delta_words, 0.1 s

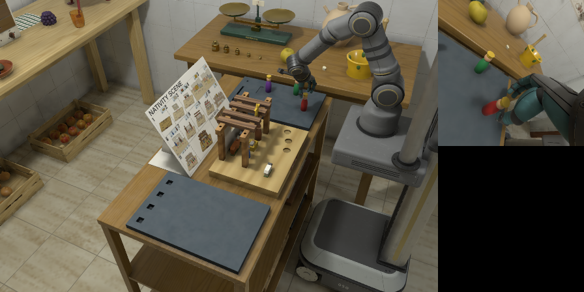R 323 941 1363, 1 100 0, 73 -1 68, 44, tips 12 11 104, 18 67 105, 3 67 105. Base. Camera 1052, -3 67 74, 100 5 0

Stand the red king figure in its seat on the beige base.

R down 31 away 1 tipaway 0 open 1t500500500i500500500m500500500 B500500500
